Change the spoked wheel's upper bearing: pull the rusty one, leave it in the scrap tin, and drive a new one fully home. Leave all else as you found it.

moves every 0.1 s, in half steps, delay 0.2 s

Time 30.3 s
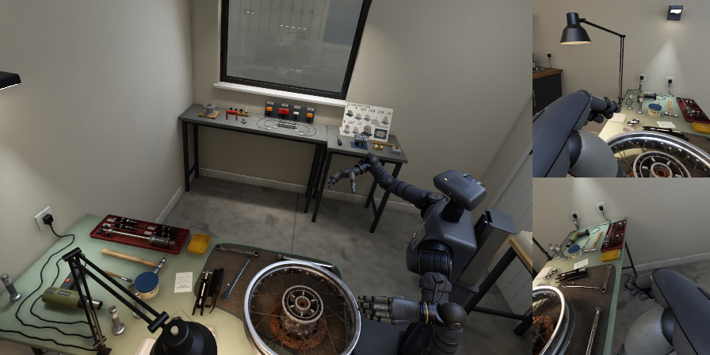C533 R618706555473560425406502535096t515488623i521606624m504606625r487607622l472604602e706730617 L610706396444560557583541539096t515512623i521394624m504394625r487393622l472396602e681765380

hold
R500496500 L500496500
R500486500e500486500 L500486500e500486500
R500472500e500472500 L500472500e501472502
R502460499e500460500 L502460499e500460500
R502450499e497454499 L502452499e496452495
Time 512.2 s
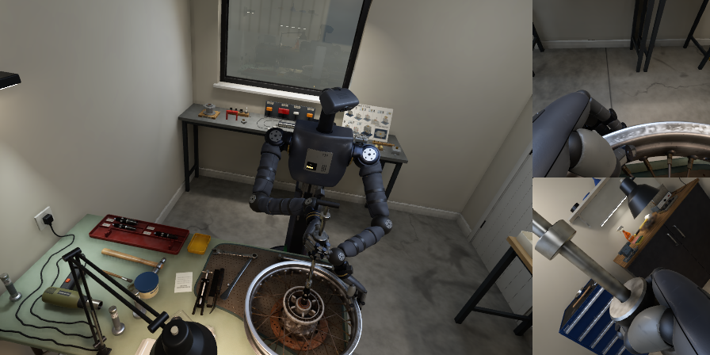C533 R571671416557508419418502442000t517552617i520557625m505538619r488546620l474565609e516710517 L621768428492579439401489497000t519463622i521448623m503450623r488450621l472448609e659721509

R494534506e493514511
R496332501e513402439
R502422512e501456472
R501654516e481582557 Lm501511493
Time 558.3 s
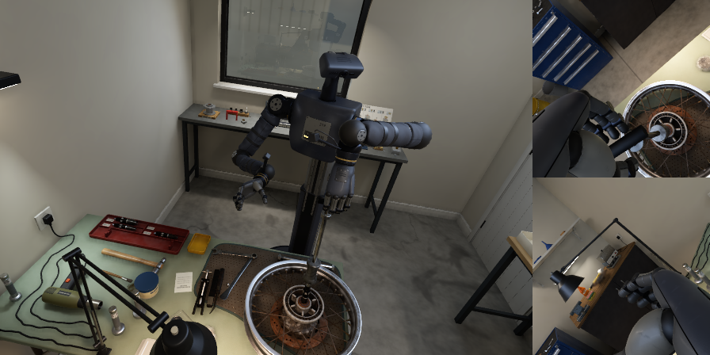C533 R507673466526509404403502474078t515500624i521593626m504593625r488594622l472595607e487695587 L564636428508594533522466591029t515475624i521431626m504431625r487432622l472429609e636594474

Lt500496500i500506500m500505500r500506500l500505500
Lt500496500i500507500m500505500l501505500
Lt500495500i500501499m500505500r500500499l501505500
Lm500505500l500505500
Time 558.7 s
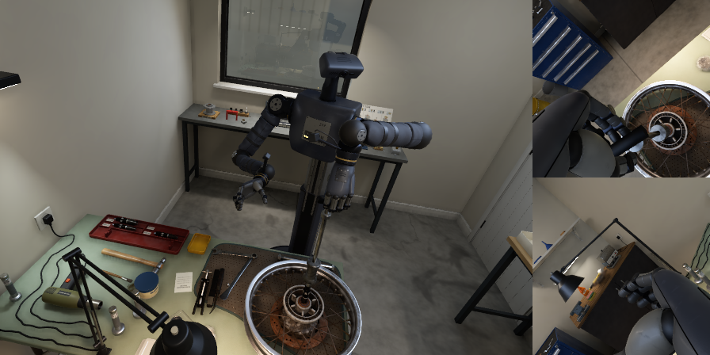C533 R507673466526509404403502474078t515500624i521593626m504593625r488594622l472595607e487695587 L564636428508594533522466591018t515470624i521437626m504437625r487438622l472435609e636594474

Lt501492498i500508498m500502499r501503499l500506500
Lt503474489i499519494m501507496r501504499
Lt506459477i499528488m501513493r501506498
Lt507455472i499530485m501515493r501507497
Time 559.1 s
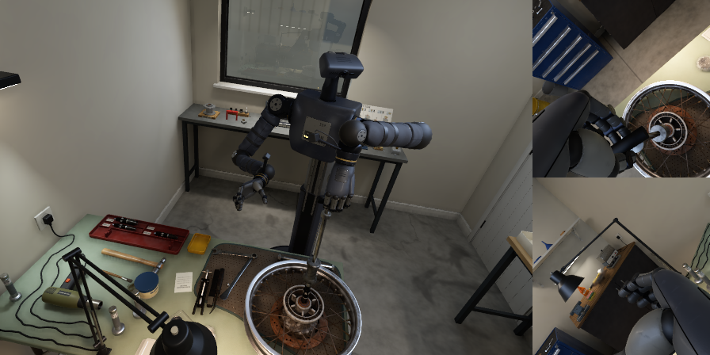C533 R507673466526509404403502474078t515500624i521593626m504593625r488594622l472595607e487695587 L564636428508594533522466591013t515467625i521438626m504439626r487438622l472442609e636594474

L501498502500492500500i499531485l500501500
L501498502500482500500e495488504
L503498501500466500500m500515493
L503498501500452500500i498529485r500507498
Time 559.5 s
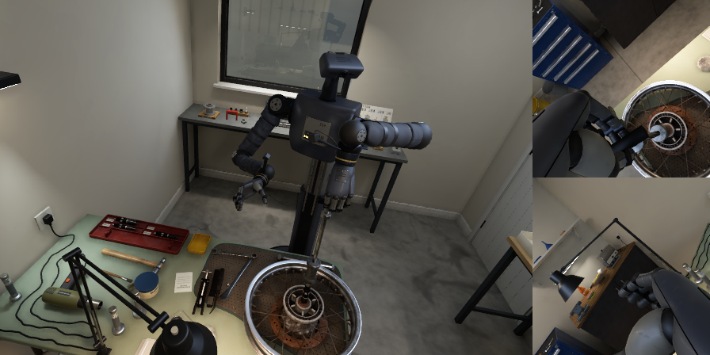C533 R507673466526509404403502474078t515500624i521593626m504593625r488594622l472595607e487695587 L564636428507594534520466592010t515464624i520440626m505439625r488439621l473444609e636594474

L504498501499438498500
L504498501500428500500
L505498503500426500500e477484508
L505498503500424500500
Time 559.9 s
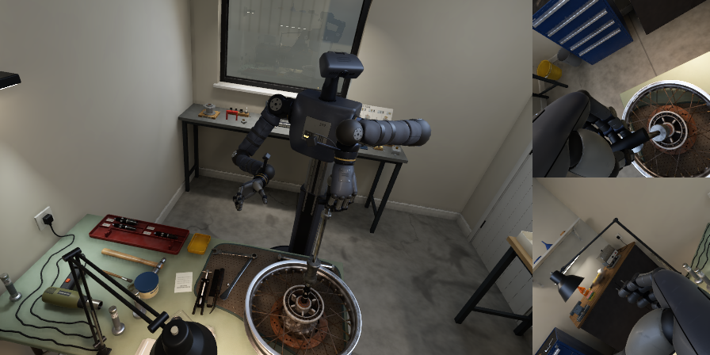C533 R507673466526509404403502474078t515500624i521593626m504593625r488594622l472595607e487695587 L564636428496594534488466593010t514465624i522441626m504440625r488438622l472445609e634591475

R501498502 L503498503500424500500
L505498503502424499500
L506498504502424499500e470492504
L504498505500426500500
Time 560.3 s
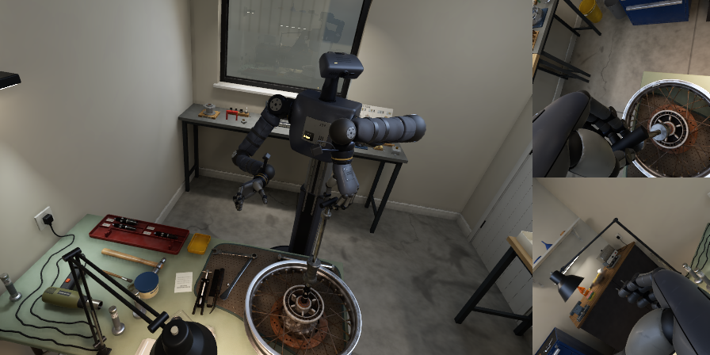C533 R507673466526509404403502474078t515500624i521593626m504593625r488594622l472595607e487695587 L565636428477594526439466572009t515465624i522441626m503440625r487439621l472445609e629589476

L502498506500436500500
L502498506500448500500
L503498503500462500500
L503498503502476499500
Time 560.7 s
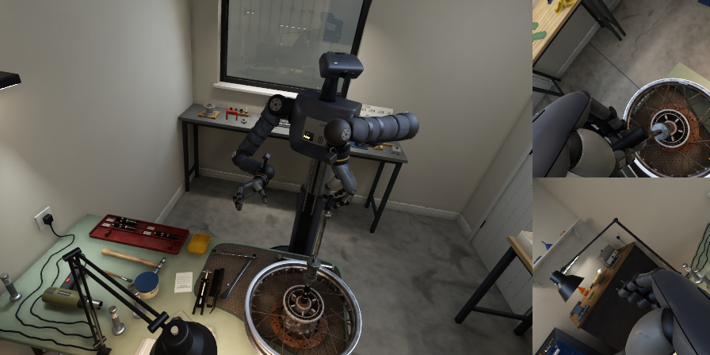C533 R507673466526509404403502474078t515500624i521593626m504593625r488594622l472595607e487695587 L565636428467594510411466529009t515465624i522441626m503440625r487439621l472445609e624588476

L501498504502488499500
hold
L501498502
hold
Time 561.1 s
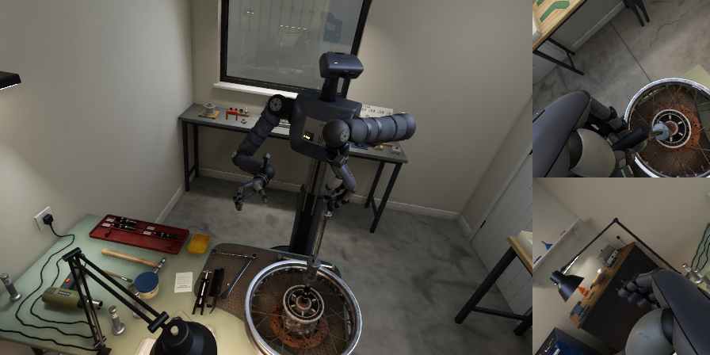C533 R507673466526509404403502474078t515500624i521593626m504593625r488594622l472595607e487695587 L565636428466594504407466510009t515465624i522441626m503440625r487439621l472445609e622589476

Lt504465482i498523490m501511495r501505498
Lt501487496i499508498m500504499r500502499
Lt500501500i501499500m500499500r500499500l500499500
Lt500502500i501498500m500498500r500498500l500497500
Lt500502499i501497499m500497499r500496500l500496500
Lt500503499i500496499m500496499r500495500l500495500
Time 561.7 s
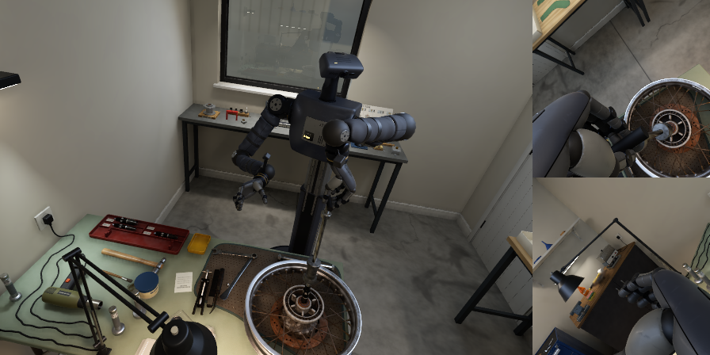C533 R507673466526509404403502474078t515500624i521593626m504593625r488594622l472595607e487695587 L565636428466594504407466510013t515467624i522439626m503439626r487439621l472445609e621589476

Lt500512500i500488499m500489500r500488500l500486500
Lt500511501i499490500m500492501r500492500l500486500
Lt500507501i499494500l500488500
hold
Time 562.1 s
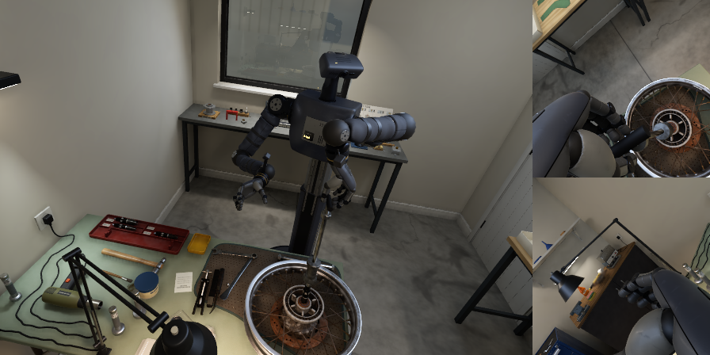C533 R507673466526509404403502474078t515500624i521593626m504593625r488594622l472595607e487695587 L565636428466594504407466510028t515474624i522431625m503431625r488430622l472434610e621589476

L500498500
L500492500t500499500
L500486500500502500500
L500478500500514500500
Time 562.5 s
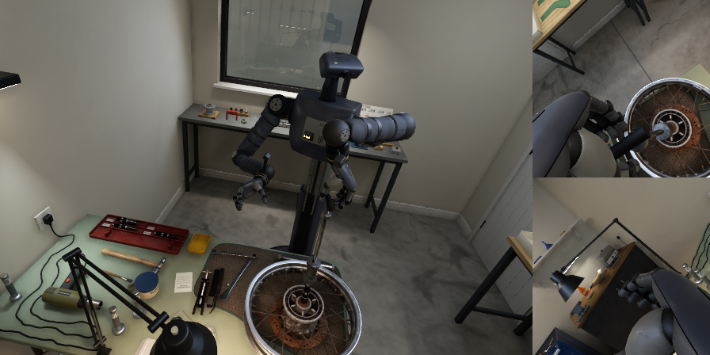C533 R507673466526509404403502474078t515500624i521593626m504593625r488594622l472595607e487695587 L565636428466594504407466510035t515479625i521428625m503429626r488428621l472426609e621589476

L500472500500528500500
L499474498500546500500e511484507
L499478496500566500500e519486506
L497486497500586500500e526494502
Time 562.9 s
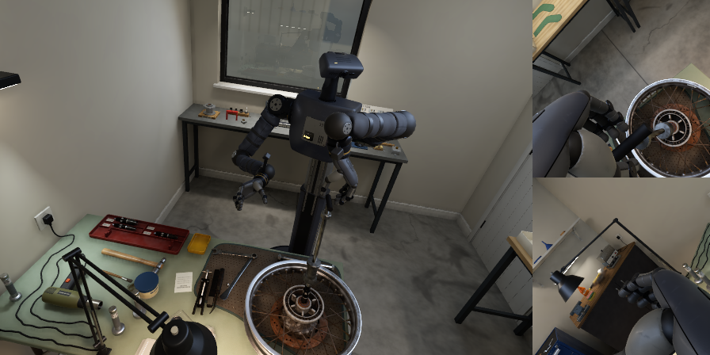C533 R507673466526509404403502474078t515500624i521593626m504593625r488594622l472595607e487695587 L565631428467594509409466525035t515478625i521428625m503429626r488428621l472426609e621587477

L495496497500598500500e535504499
L495500497500602500500
L496500499500604500500
L494500500500604500500e530514494
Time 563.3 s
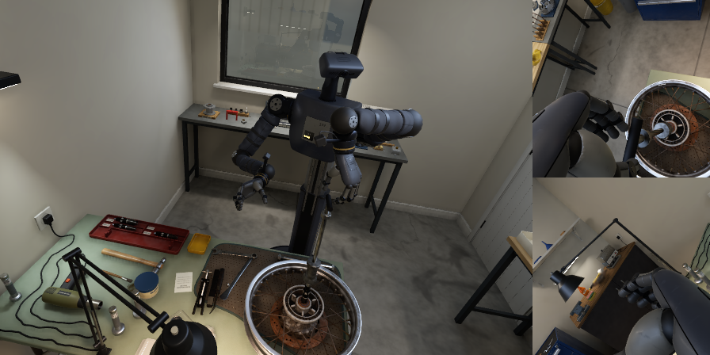C533 R507673466526509404403502474078t515500624i521593626m504593625r488594622l472595607e487695587 L565628428480594528444466576035t515478625i521428625m503429626r488428621l472426609e627586477

L494500502501604502500
L493500504501604502500
L495500504500604500500e512520492
L497500503500602500500
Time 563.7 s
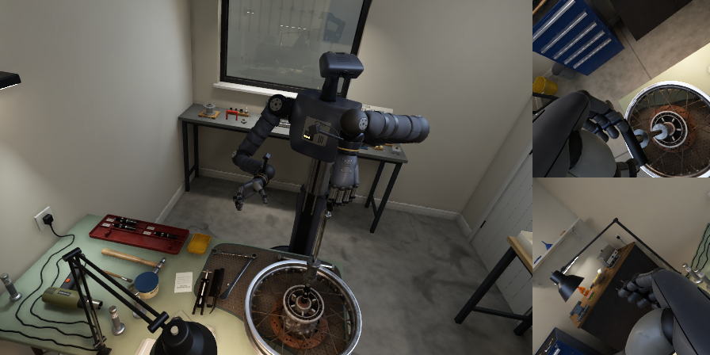C533 R507673466526509404403502474078t515500624i521593626m504593625r488594622l472595607e487695587 L564628428506594534516465592035t515478625i521428625m503429626r488428621l472426609e633590475

L496500506500602500500
L498500507500604500500e491520490
L500502506500602500500
L500510506500588500500
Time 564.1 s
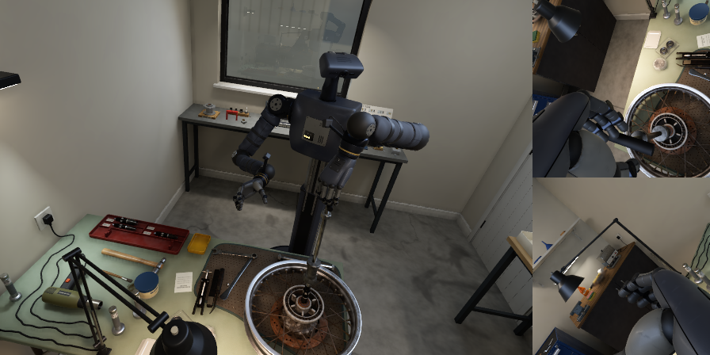C533 R507673466526509404403502474078t515500624i521593626m504593625r488594622l472595607e487695587 L564628429528594520577465554035t515478625i521428625m503429626r488428621l472426609e634595473

L499518504500572500500
L501524504501552502500
L503528501500532500500e501510497
L503524501500514500500
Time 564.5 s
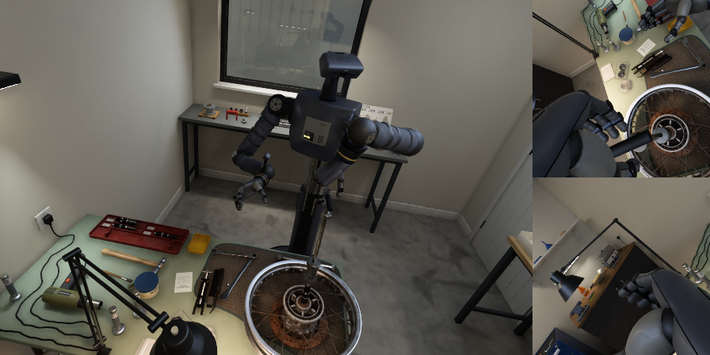C533 R507673466526509404403502474078t515500624i521593626m504593625r488594622l472595607e487695587 L564631429534594500594466499035t515478625i521428625m503429626r488428621l472426609e630599471

L501516502500504500500t500495500i500504500m501505500r500504500l500504500
Li500505500m501506500r500505500l500505500
L500502500t500495500i500505500m500506500r500505500
Lt499495500i500505500m500506500r500505500l500505500
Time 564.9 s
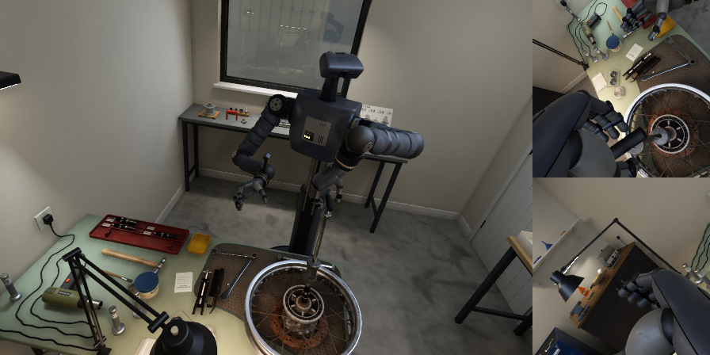C533 R507673466526509404403502474078t515500624i521593626m504593625r488594622l472595607e487695587 L565636429534594496593466489030t516476625i521430625m504431626r488429621l472428609e631601470

Lt499495500i500505500m500506500r500505500l500505500
Lt500495500i500505500m500506500r500505500l500506500
Lt500495500i500505500m500506500r500505500l501506500
Lt500495500i500505500m500501499r500505500l501506500
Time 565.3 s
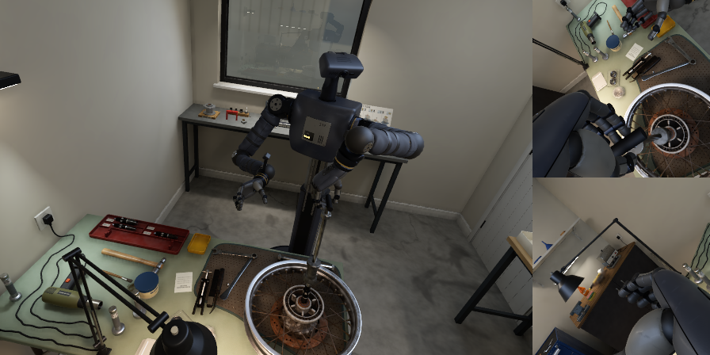C533 R507673466526509404403502474078t515500624i521593626m504593625r488594622l472595607e487695587 L565636429534594496593466489017t515470625i521436625m504438626r488436622l472434609e631602470

Lt500500499i500506500r500505500l500506500
Lt501489497i500505499m500505498r500507500l500506500
Lt503470487i499514494m500511496r500504499
Lt506455475i499522489m501515494r501506497
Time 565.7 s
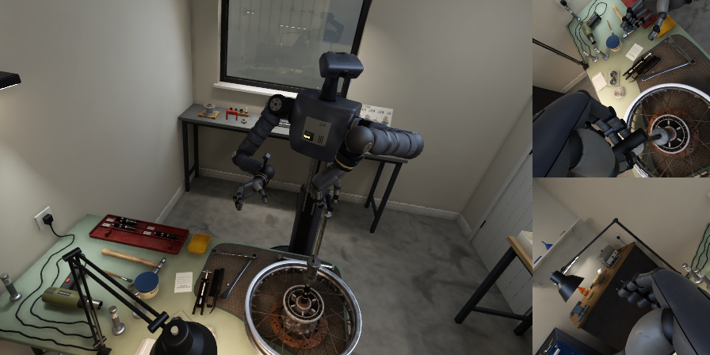C533 R507673466526509404403502474078t515500624i521593626m504593625r488594622l472595607e487695587 L564636429534594496593466489014t515469625i521440626m504439626r487440622l473441610e631602470

L502500499500498500500t507452471i499526487m501515493r501508497
L502498499500488500500m501516493r501507497
L500498500500476500500i500527487r501506498
L499498498500454500500t505455472i500527486
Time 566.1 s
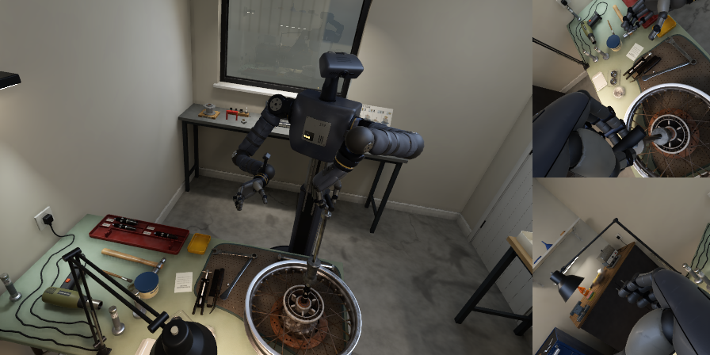C533 R507673466526509404403502474078t515500624i521593626m504593625r488594622l472595607e487695587 L564636429534594497594466491010t517465624i520440625m504441626r487444622l472445610e631602470

L499498496500434500500
L501500496499416498500e520482508
L503500497499402498500
L503500497500398500500
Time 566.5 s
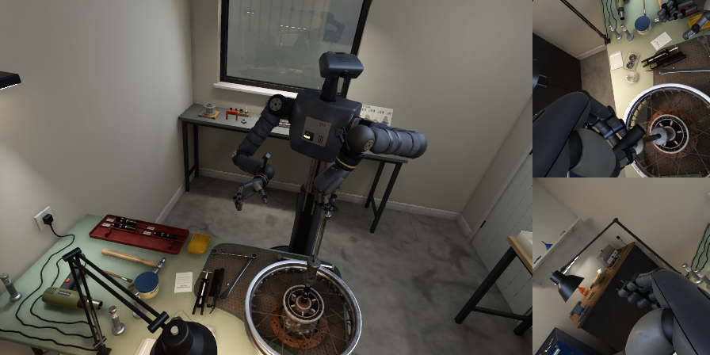C533 R507673466526509404403502474078t515500624i521593626m504593625r488594622l472595607e487695587 L564636428532594511590466528009t517465624i520439625m503442626r488444621l472445610e634601471

L503500497500396500500t503456473i500528486e506474513
L505500496500396500500
L508500497500396500500
L506500500500396500500e482476508
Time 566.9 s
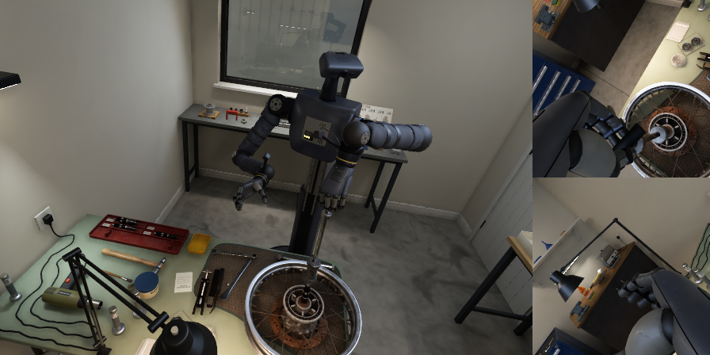C533 R507673466526509404403502474078t515500624i521593626m504593625r488594622l472595607e487695587 L564636428516594530544466583009t517465624i520439625m502442626r488444621l472445610e637596473

L507500502501396497500
L507500502502396499500
L508500504500396500500t502456473m502516492r500505498e466484507
L506500506500396500500
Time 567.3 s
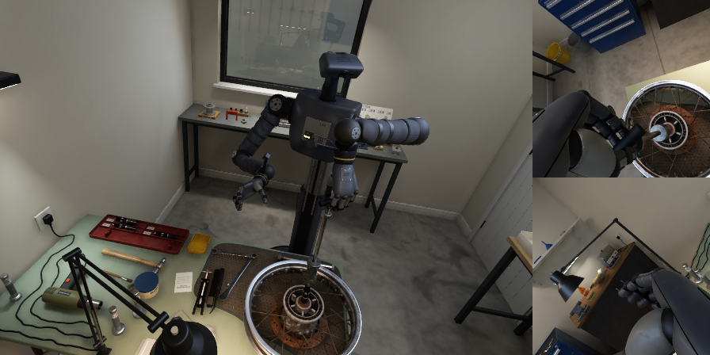C533 R507673466526509404403502474078t515500624i521593626m504593625r488594622l472595607e487695587 L564636428490594532471466589009t517465624i520439625m503442626r488444621l472445610e633591475

L506500506502398499500
L504500507502410499500
L503500508502424499500t501456473r501506498e472496503
L503500508502446499500
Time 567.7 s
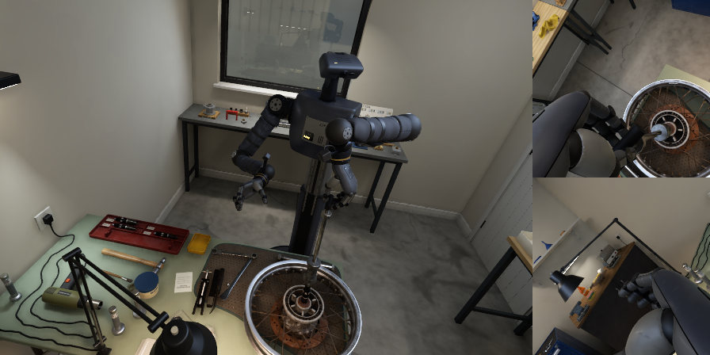C533 R507673466526509404403502474078t515500624i521593626m504593625r488594622l472595607e487695587 L565636427470594515417466544009t517465624i520440625m502442626r487444621l472445610e626589476

L502500506500466500500
L500500506501484502500
hold
hold
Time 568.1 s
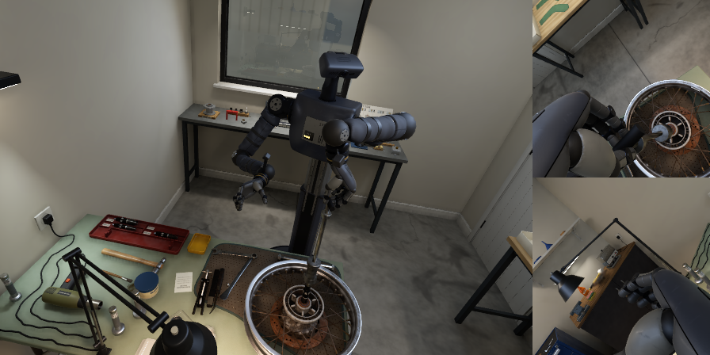C533 R507673466526509404403502474078t515500624i521593626m504593625r488594622l472595607e487695587 L565636427467594503406467511009t517465624i520440625m502442626r487445622l472445610e622588476

L499500504t500465483i500521491m503512494r501505498
Lt499487496i500508498m501504499r500502499
Lt500501500i499499500m500499500r500499500l500499500
Lt499501500i499498500m499498500r500498500l500497500
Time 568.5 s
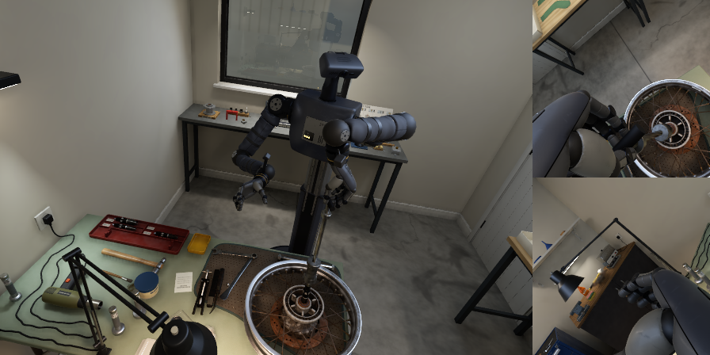C533 R507673466526509404403502474078t515500624i521593626m504593625r488594622l472595607e487695587 L565636427466594503406466510009t517465624i521440625m502442626r488445622l472445610e622588476

Lt499502499i499496499m499497499r500496500l500496500
Lt499503499i499496499m499496499r500495500l500495500
Lt498511500i499488500m500488500r500487500l500486500
Li500491501m500489500r500487500l500486500
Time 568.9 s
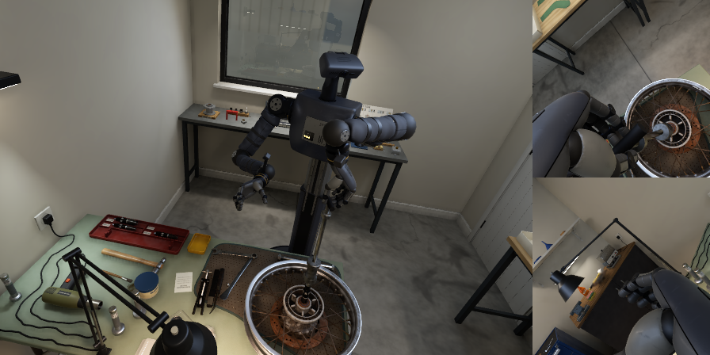C533 R507673466526509404403502474078t515500624i521593626m504593625r488594622l472595607e487695587 L565636428466594504407466510015t517469624i521437625m502440625r487442622l472442609e622588476

Lt498507501i501495501l500489500
Lt499502500m502498500l500495500
L500498500
L500492500
